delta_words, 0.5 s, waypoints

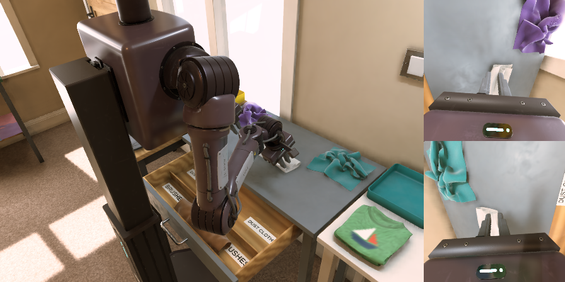R 190 736 836, 33 91 25, -72 41 -56, 15. L 34 734 1065, 33 91 25, 72 -42 56, 15. Base. Camera 1613, -6 59 80, 100 10 0

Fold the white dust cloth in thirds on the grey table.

R left 3 up 15 near 6 tipnear 6 tipleft 7 L left 8 up 13 near 3 tipnear 5 tipleft 8 B500500500
